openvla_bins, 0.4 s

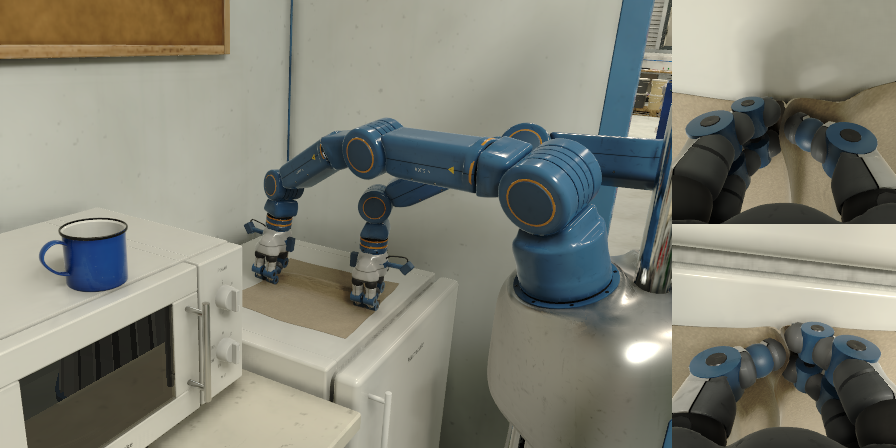R 73 165 1317, -5 95 31, -45 26 -86, 0, tips 0 -10 110, 15 9 113, -15 9 113. L -150 115 1422, -16 93 33, 44 -23 87, 1, tips 0 12 113, 15 -12 115, -16 -12 115. Camera 1426, 5 -95 -31

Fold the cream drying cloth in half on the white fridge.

128 128 128 128 128 128 10 128 124 131 128 132 131 128 131 130 128 128 128 128 128 128 15 128 129 129 128 126 129 128 127 128
